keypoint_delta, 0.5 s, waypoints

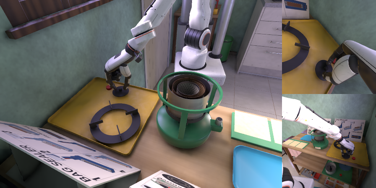R -138 484 626, 0 100 0, -100 0 6, 15, tips 22 41 177, 23 92 178, 8 62 106, -14 57 93, -30 55 84. Base. Camera 527, -4 65 76, 100 6 0

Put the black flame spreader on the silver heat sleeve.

R499506500504500500495499501t500500500i500501500m499500500r500500499l500500500 B500500500
